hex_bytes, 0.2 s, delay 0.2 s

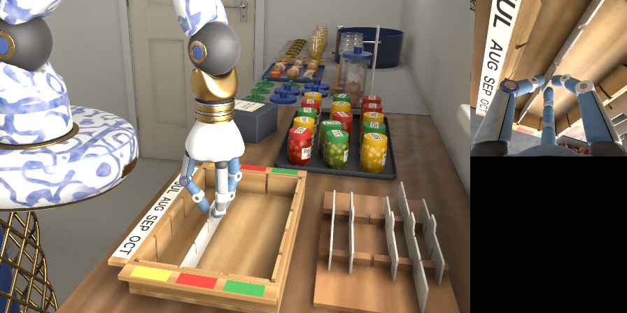R -33 367 663, -1 100 -1, 97 1 -23, 13, tips 0 -16 146, 12 7 146, -12 7 146. Base. Camera 427, 0 39 92, 100 0 0

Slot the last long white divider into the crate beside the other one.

8007FF78D800800800DD9800800800800800800800800800800800800
